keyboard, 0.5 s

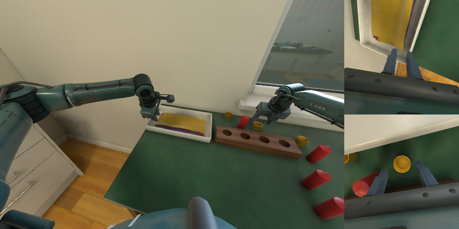R 454 420 470, 7 95 30, 96 1 -27, 62. L -74 373 454, 11 93 36, -25 38 -89, 21. Base. Camera 482, 0 62 78, 100 0 0

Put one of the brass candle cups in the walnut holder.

R> d4 f24 w8 x6
